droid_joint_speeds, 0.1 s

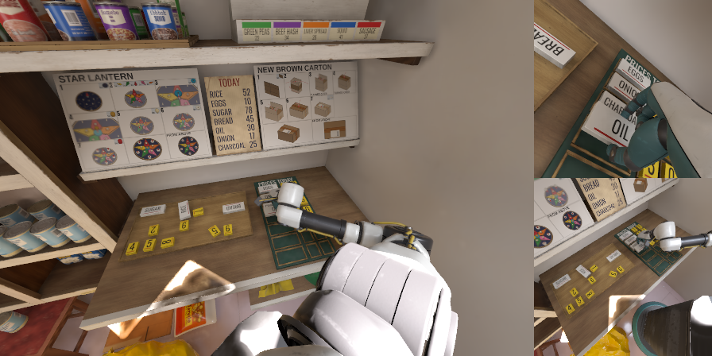R joints -20 55 120 16 -68 63, 379 -445 62, 2 -1 -100, 85 -52 3, 25, tips 15 20 124, 15 74 125, 7 45 63, -10 43 56, -22 42 51. Torso joints 448. Base. Head -45 40. Camera 49 -67 660, 54 -54 -65, -71 -71 0

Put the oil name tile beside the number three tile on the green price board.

[-0.54, 0.64, 0.07, -0.07, 0.36, 0.77, 0.90, 0.000, 0.000, 0.000, 0.000, 0.000, 0.000, 0.000, 0.000, 0.000, 0.000, 0.000, 0.000, 0.000, 0.000, 0.000, 0.000, 0.000, 0.000, 0.00, 0.00, 0.00]
